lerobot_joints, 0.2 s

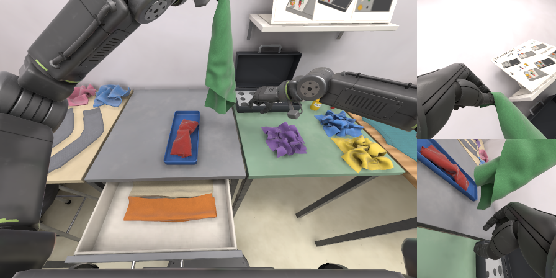R joints 104 58 -105 103 96 -36 -23, 582 -184 922, 34 0 -94, 46 87 17, 17, tips 13 18 104, 13 60 105, 5 36 62, -9 34 55, -18 33 50. L joints 96 29 -61 101 37 -51 58, 595 -22 1235, 66 -49 -57, -52 23 -82, 0, tips 14 -36 105, 13 -46 106, 5 -38 52, -9 -36 47, -18 -35 43. Torso joints 600. Base. Head 0 49. Camera 132 -1 1268, 66 0 -75, 0 -100 0
{"right_j1.pos": 103.5, "right_j2.pos": 57.6, "right_j3.pos": -104.7, "right_j4.pos": 102.6, "right_j5.pos": 96.2, "right_j6.pos": -35.6, "right_j7.pos": -23.2, "right_grip.pos": 22, "right_thumb_x.pos": 12.5, "right_thumb_y.pos": 18.3, "right_thumb_z.pos": 104.3, "right_index_x.pos": 13.1, "right_index_y.pos": 60.5, "right_index_z.pos": 105.5, "right_middle_x.pos": 5.1, "right_middle_y.pos": 36.3, "right_middle_z.pos": 62.2, "right_ring_x.pos": -8.7, "right_ring_y.pos": 34.3, "right_ring_z.pos": 55.1, "right_little_x.pos": -18.3, "right_little_y.pos": 32.9, "right_little_z.pos": 50.0, "left_j1.pos": 96.1, "left_j2.pos": 28.6, "left_j3.pos": -60.8, "left_j4.pos": 101.0, "left_j5.pos": 37.0, "left_j6.pos": -50.8, "left_j7.pos": 58.0, "left_grip.pos": 0, "left_thumb_x.pos": 14.5, "left_thumb_y.pos": -35.8, "left_thumb_z.pos": 105.5, "left_index_x.pos": 13.5, "left_index_y.pos": -46.2, "left_index_z.pos": 106.3, "left_middle_x.pos": 5.5, "left_middle_y.pos": -37.9, "left_middle_z.pos": 52.3, "left_ring_x.pos": -8.5, "left_ring_y.pos": -36.2, "left_ring_z.pos": 47.1, "left_little_x.pos": -18.4, "left_little_y.pos": -35.2, "left_little_z.pos": 43.0, "t1.pos": 600.5, "forward.pos": 0.0, "left.pos": 0.0, "turn_left.pos": 0.0, "pan.pos": 0.0, "tilt.pos": 48.8}

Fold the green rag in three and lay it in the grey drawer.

{"right_j1.pos": 103.5, "right_j2.pos": 57.6, "right_j3.pos": -104.7, "right_j4.pos": 102.6, "right_j5.pos": 96.2, "right_j6.pos": -35.6, "right_j7.pos": -23.2, "right_grip.pos": 22, "right_thumb_x.pos": 12.0, "right_thumb_y.pos": 17.7, "right_thumb_z.pos": 104.7, "right_index_x.pos": 13.0, "right_index_y.pos": 60.6, "right_index_z.pos": 105.4, "right_middle_x.pos": 4.7, "right_middle_y.pos": 36.6, "right_middle_z.pos": 62.9, "right_ring_x.pos": -8.7, "right_ring_y.pos": 34.5, "right_ring_z.pos": 55.2, "right_little_x.pos": -17.8, "right_little_y.pos": 33.3, "right_little_z.pos": 49.9, "left_j1.pos": 96.1, "left_j2.pos": 28.6, "left_j3.pos": -60.8, "left_j4.pos": 101.0, "left_j5.pos": 36.9, "left_j6.pos": -50.8, "left_j7.pos": 58.0, "left_grip.pos": 0, "left_thumb_x.pos": 14.0, "left_thumb_y.pos": -55.0, "left_thumb_z.pos": 97.8, "left_index_x.pos": 17.3, "left_index_y.pos": -25.2, "left_index_z.pos": 97.5, "left_middle_x.pos": 5.5, "left_middle_y.pos": -37.9, "left_middle_z.pos": 52.2, "left_ring_x.pos": -9.0, "left_ring_y.pos": -35.7, "left_ring_z.pos": 46.7, "left_little_x.pos": -18.1, "left_little_y.pos": -35.1, "left_little_z.pos": 42.9, "t1.pos": 600.5, "forward.pos": 0.0, "left.pos": 0.0, "turn_left.pos": 0.0, "pan.pos": 0.0, "tilt.pos": 48.8}
